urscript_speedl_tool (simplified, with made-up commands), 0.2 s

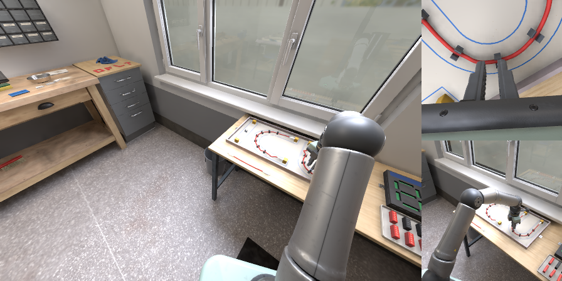R 514 607 480, 0 100 1, 34 0 -94, 15. Base. Camera 659, 0 67 74, 100 0 0

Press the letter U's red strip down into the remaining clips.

speedl(in_tool([-0.013, 0.040, 0.030, 0.01, 0.00, -0.56]), a=5)
rq_move(221)
set_base([0.000, 0.000, 0.00])
